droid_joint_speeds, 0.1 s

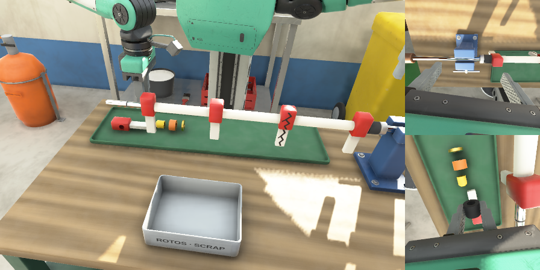R joints 104 34 -104 113 -83 80 -23, 512 -110 108, 1 -1 -100, 99 17 1, 27. L joints 140 71 -125 102 107 -99 27, 507 474 263, 0 0 -100, 0 -100 0, 110. Torso joints 545. Camera 1035 194 454, -76 -21 -62, -29 96 3

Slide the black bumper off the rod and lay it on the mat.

[-0.13, -0.52, 0.05, -0.07, -0.09, -0.07, 0.47, 1.00, 0.00, 0.00, 0.00, 0.00, 0.00, 0.00, 0.00, 0.00, 0.000]
